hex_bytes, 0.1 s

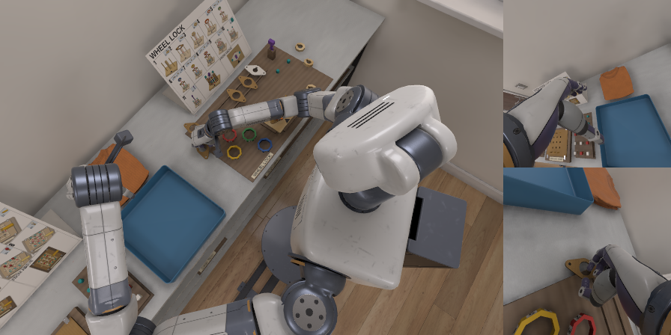R -215 1018 457, 10 99 13, -99 11 -5, 7, tips 18 31 107, 18 63 108, 7 43 74, -10 41 66, -21 39 60. L -371 638 180, 0 100 0, 94 0 -35, 96, tips 15 12 123, 21 -106 124, 4 -106 125, -13 -107 122, -28 -104 102. Base. Camera 1880, -3 94 33, 100 3 0

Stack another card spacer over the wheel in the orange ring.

80480481B800800800EC8800800800800800800800800800800800800800800800800800800800800800000800800800800800800800800800800800800800800800800800800
